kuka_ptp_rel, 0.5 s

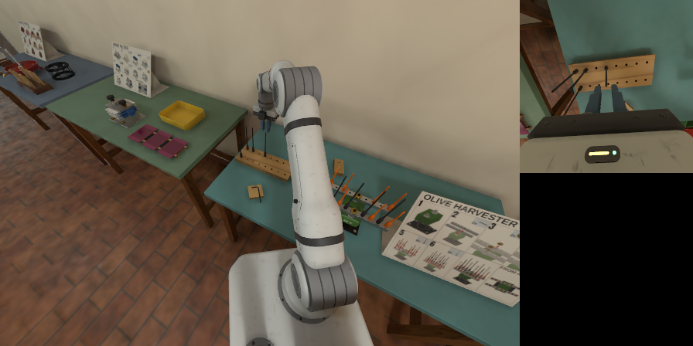R joints -2 49 70 -1 61 39, 728 25 220, 1 -1 -100, -59 -80 0, 18. Torso joints 543. Base. Camera -1 141 808, 61 -7 -79, -12 -99 0

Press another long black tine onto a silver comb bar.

PTP_REL {A1 0.00, A2 1.89, A3 0.93, A4 -0.01, A5 -2.84, A6 0.03}
